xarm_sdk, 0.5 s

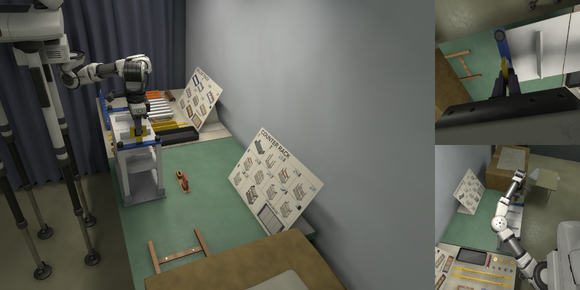R 438 -560 350, -2 0 -100, 0 100 0, 7. Base. Camera 304 -1512 908, 37 75 -55, 92 -40 6
arm.set_servo_cartesian([437.7, -560.4, 349.7, -180.0, -0.9, 180.0])
arm.set_gripper_position(55)
base.move(0.0, 0.0, 0.0)

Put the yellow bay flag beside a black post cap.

arm.set_servo_cartesian([438.2, -560.2, 343.5, -179.9, -0.9, 180.1])
arm.set_gripper_position(0)
base.move(0.0, -0.2, 0.0)
